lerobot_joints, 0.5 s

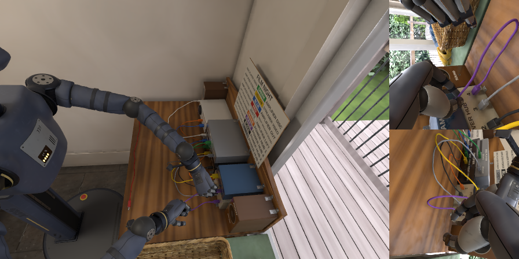R joints 60 57 -78 107 46 -33 -19, 590 -197 80, 59 -16 -79, 32 95 5, 14, tips 15 26 124, 15 68 125, 6 43 74, -10 40 66, -21 40 59. L joints 74 3 -84 54 71 -32 -52, 712 -111 103, 66 0 -75, 0 100 1, 0, tips 17 -38 124, 17 -53 125, 7 -44 65, -10 -41 58, -21 -41 53. Torso joints 679. Base. Camera 532 -439 870, 14 66 -74, 99 -12 9
{"right_j1.pos": 60.5, "right_j2.pos": 57.1, "right_j3.pos": -78.3, "right_j4.pos": 107.4, "right_j5.pos": 46.4, "right_j6.pos": -32.5, "right_j7.pos": -18.9, "right_grip.pos": 15, "right_thumb_x.pos": 15.1, "right_thumb_y.pos": 26.0, "right_thumb_z.pos": 124.3, "right_index_x.pos": 15.3, "right_index_y.pos": 67.9, "right_index_z.pos": 125.4, "right_middle_x.pos": 5.8, "right_middle_y.pos": 43.1, "right_middle_z.pos": 73.8, "right_ring_x.pos": -9.8, "right_ring_y.pos": 40.1, "right_ring_z.pos": 66.1, "right_little_x.pos": -21.1, "right_little_y.pos": 39.5, "right_little_z.pos": 59.0, "left_j1.pos": 74.2, "left_j2.pos": 2.8, "left_j3.pos": -83.7, "left_j4.pos": 54.0, "left_j5.pos": 71.0, "left_j6.pos": -32.5, "left_j7.pos": -51.9, "left_grip.pos": 0, "left_thumb_x.pos": 17.2, "left_thumb_y.pos": -37.8, "left_thumb_z.pos": 123.8, "left_index_x.pos": 16.9, "left_index_y.pos": -53.3, "left_index_z.pos": 124.7, "left_middle_x.pos": 6.6, "left_middle_y.pos": -43.9, "left_middle_z.pos": 65.4, "left_ring_x.pos": -9.7, "left_ring_y.pos": -41.4, "left_ring_z.pos": 58.5, "left_little_x.pos": -21.5, "left_little_y.pos": -40.7, "left_little_z.pos": 52.8, "t1.pos": 679.2, "forward.pos": 0.0, "left.pos": 0.0, "turn_left.pos": 0.0}

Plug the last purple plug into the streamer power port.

{"right_j1.pos": 60.5, "right_j2.pos": 57.0, "right_j3.pos": -78.4, "right_j4.pos": 107.1, "right_j5.pos": 46.6, "right_j6.pos": -32.4, "right_j7.pos": -19.1, "right_grip.pos": 15, "right_thumb_x.pos": 14.9, "right_thumb_y.pos": 26.2, "right_thumb_z.pos": 124.3, "right_index_x.pos": 14.9, "right_index_y.pos": 68.1, "right_index_z.pos": 125.3, "right_middle_x.pos": 5.7, "right_middle_y.pos": 43.3, "right_middle_z.pos": 73.8, "right_ring_x.pos": -9.9, "right_ring_y.pos": 40.0, "right_ring_z.pos": 66.1, "right_little_x.pos": -20.9, "right_little_y.pos": 39.5, "right_little_z.pos": 59.2, "left_j1.pos": 74.2, "left_j2.pos": 2.0, "left_j3.pos": -83.1, "left_j4.pos": 51.5, "left_j5.pos": 72.6, "left_j6.pos": -32.2, "left_j7.pos": -54.7, "left_grip.pos": 0, "left_thumb_x.pos": 15.7, "left_thumb_y.pos": -40.5, "left_thumb_z.pos": 122.9, "left_index_x.pos": 17.2, "left_index_y.pos": -51.1, "left_index_z.pos": 123.9, "left_middle_x.pos": 6.6, "left_middle_y.pos": -43.9, "left_middle_z.pos": 66.8, "left_ring_x.pos": -10.4, "left_ring_y.pos": -41.9, "left_ring_z.pos": 59.2, "left_little_x.pos": -21.5, "left_little_y.pos": -40.7, "left_little_z.pos": 53.7, "t1.pos": 679.1, "forward.pos": 0.2, "left.pos": 0.0, "turn_left.pos": 0.0}
